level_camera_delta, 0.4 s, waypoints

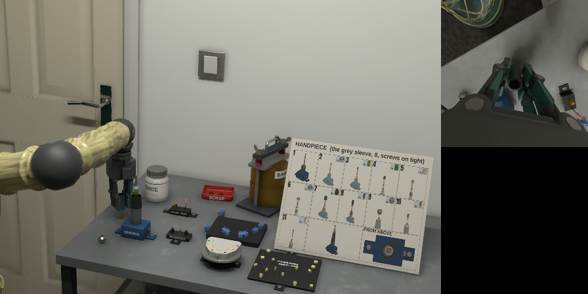R -272 839 1785, 0 100 0, 85 0 53, 24. Base. Camera 896, 2 34 94, 100 -5 0

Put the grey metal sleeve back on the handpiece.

R500482501500488500492 B500500500
